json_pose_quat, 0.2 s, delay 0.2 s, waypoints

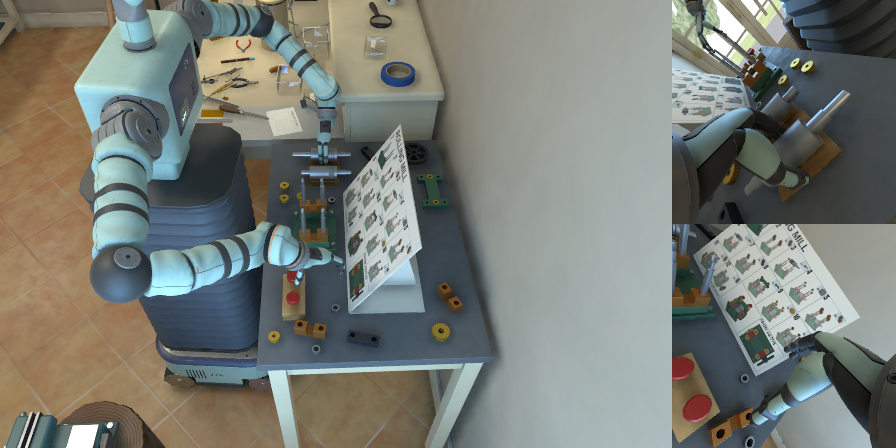R 398 -311 172, 0 0 -100, 90 43 0, 81, tips 13 -11 103, 18 89 104, 3 90 105. L 370 267 29, 0 1 -100, -4 100 1, 57, tips 13 -4 105, 18 -73 106, 4 -74 105. Base. Camera 469 -977 1113, -3 66 -75, 100 5 0
{"right": {"position": [0.398, -0.311, 0.172], "rotation": [0.000, 0.535, 0.845, 0.000], "gripper": 0.081, "thumb": [0.013, -0.011, 0.103], "index": [0.018, 0.089, 0.104], "middle": [0.003, 0.090, 0.105]}, "left": {"position": [0.370, 0.267, 0.029], "rotation": [0.000, 0.019, -1.000, -0.004], "gripper": 0.057, "thumb": [0.013, -0.004, 0.105], "index": [0.018, -0.073, 0.106], "middle": [0.004, -0.074, 0.105]}, "base": [0.000, 0.000, 0.000]}

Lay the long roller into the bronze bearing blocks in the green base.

{"right": {"rotation": [-0.005, 0.538, 0.843, -0.001], "index": [0.018, 0.090, 0.104], "middle": [0.004, 0.090, 0.105]}, "left": {"rotation": [0.002, 0.024, -1.000, -0.001], "gripper": 0.044, "thumb": [0.013, -0.009, 0.105], "index": [0.018, -0.066, 0.106], "middle": [0.004, -0.065, 0.105]}}
